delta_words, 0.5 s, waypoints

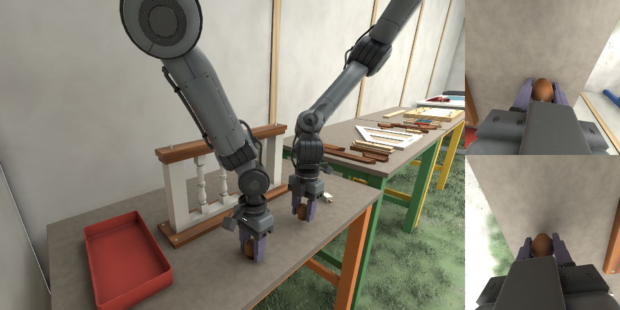R 214 417 613, 0 100 0, -63 0 78, 41. L 43 434 475, 0 100 0, 63 0 -78, 41. Base. Camera 451, -1 33 94, 100 2 0

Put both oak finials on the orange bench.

R down 19 away 2 tipaway 0 close 10 L down 1 away 1 tipaway 0 close 10 B500500500
